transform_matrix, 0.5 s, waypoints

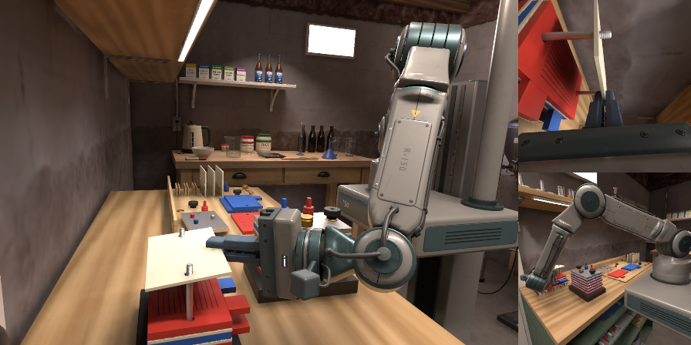R 609 311 992, 83 -56 -8, 10 1 99, 3. Base. Camera 680 756 1180, -28 -95 -17, -96 27 4
matrix: 0.554 0.104 0.826 0.609 0.830 0.005 -0.558 0.311 -0.062 0.995 -0.083 0.992; gripper: 0.003
base: 0.000 0.000 0.000

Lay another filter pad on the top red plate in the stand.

matrix: 0.553 0.117 0.825 0.609 0.830 0.005 -0.557 0.312 -0.069 0.993 -0.095 0.979; gripper: 0.000
